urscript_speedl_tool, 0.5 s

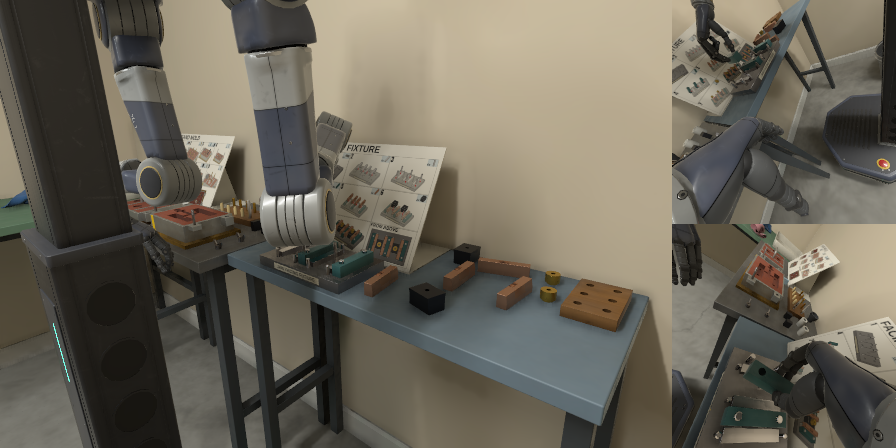R -83 266 921, -2 100 3, -49 -4 87, 18, tips 15 31 124, 23 64 125, 7 64 125, -10 43 56, -22 42 51. L -479 366 887, 0 100 0, -100 0 -1, 96, tips 15 12 123, 21 -106 124, 4 -106 125, -13 -107 122, -28 -104 102. Base. Camera 1203, -1 30 96, 100 4 0

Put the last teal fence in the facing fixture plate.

speedl(in_tool([0.035, 0.112, 0.039, 0.00, 0.02, -0.54]), a=5) # right
rq_move(245) # right
set_thumb([0.000, 0.000, 0.000]) # right
set_index([0.000, 0.000, 0.000]) # right
set_middle([0.000, 0.000, 0.000]) # right
set_ring([0.000, 0.000, 0.000]) # right
set_little([0.000, 0.000, 0.000]) # right
speedl(in_tool([-0.001, 0.000, 0.000, 0.00, 0.00, 0.00]), a=5) # left
rq_move(0) # left
set_thumb([0.000, 0.000, 0.000]) # left
set_index([0.000, 0.000, 0.000]) # left
set_middle([0.000, 0.000, 0.000]) # left
set_ring([0.000, 0.000, 0.000]) # left
set_little([0.000, 0.000, 0.000]) # left
set_base([0.000, 0.000, 0.000])
